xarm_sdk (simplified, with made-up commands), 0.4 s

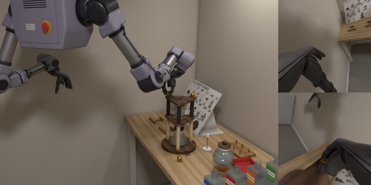R 492 -320 303, -1 0 -100, 32 95 -1, 17, tips 16 30 124, 22 61 125, 5 64 125, -12 43 56, -28 40 51. L 332 306 291, 0 -1 -100, -100 0 0, 96, tips 15 12 123, 26 -105 124, 5 -106 125, -16 -106 122, -40 -102 103. Base. Camera -827 -836 706, 85 45 -27, 47 -88 -1
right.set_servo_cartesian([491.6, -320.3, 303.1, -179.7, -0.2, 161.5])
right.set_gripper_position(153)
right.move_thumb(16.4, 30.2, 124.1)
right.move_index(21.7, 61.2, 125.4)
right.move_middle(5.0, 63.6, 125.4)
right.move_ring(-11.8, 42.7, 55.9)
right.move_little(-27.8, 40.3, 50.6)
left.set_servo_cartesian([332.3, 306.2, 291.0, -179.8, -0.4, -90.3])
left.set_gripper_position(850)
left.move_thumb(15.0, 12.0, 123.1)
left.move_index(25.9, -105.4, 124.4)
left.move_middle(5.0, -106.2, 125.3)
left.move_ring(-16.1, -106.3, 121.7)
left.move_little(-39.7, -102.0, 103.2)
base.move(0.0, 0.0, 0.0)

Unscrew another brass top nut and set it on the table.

right.set_servo_cartesian([494.1, -322.6, 303.3, -180.1, -0.1, 183.1])
right.set_gripper_position(143)
right.move_thumb(16.8, 29.5, 124.1)
right.move_index(21.8, 61.2, 125.5)
right.move_middle(5.0, 63.0, 125.5)
right.move_ring(-11.7, 42.8, 55.9)
right.move_little(-27.6, 40.4, 50.5)
left.set_servo_cartesian([333.2, 306.2, 291.4, -179.8, -0.4, -90.3])
base.move(0.1, 0.0, 0.0)
